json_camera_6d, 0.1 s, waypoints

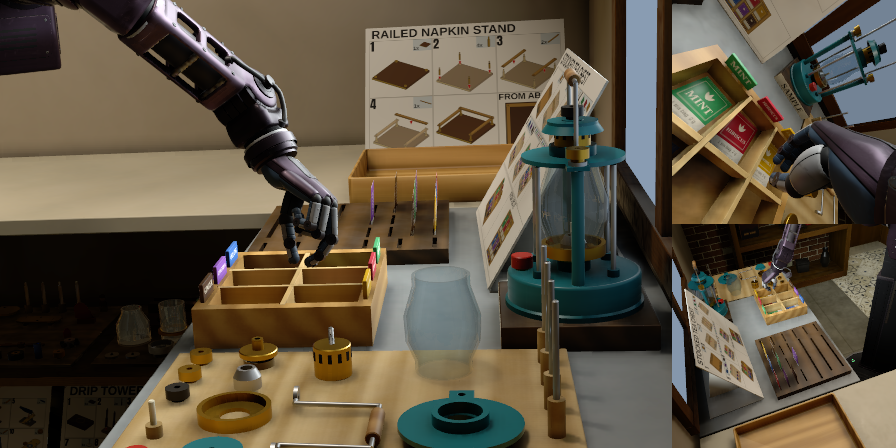R -39 38 1328, -14 99 -5, 97 12 -23, 8, tips 13 29 104, 20 50 105, 5 50 106, -8 34 55, -18 33 50. Base. Camera 1263, -6 -97 -24
{"arm": {"position": [-0.039, 0.038, 1.328], "rotation": [0.218, 0.075, 0.973, 0.966, 0.124, -0.226], "gripper": 0.008, "thumb": [0.013, 0.029, 0.104], "index": [0.020, 0.050, 0.105], "middle": [0.005, 0.050, 0.106], "ring": [-0.008, 0.034, 0.055], "little": [-0.018, 0.033, 0.050]}, "base": [0.000, 0.000, 0.000]}

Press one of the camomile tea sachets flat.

{"arm": {"position": [-0.022, 0.075, 1.308], "rotation": [0.217, 0.103, 0.971, 0.966, 0.120, -0.229], "gripper": 0.009, "thumb": [0.013, 0.028, 0.104], "index": [0.020, 0.049, 0.105], "middle": [0.005, 0.049, 0.105], "ring": [-0.008, 0.033, 0.055], "little": [-0.017, 0.032, 0.049]}, "base": [0.000, 0.000, 0.000]}
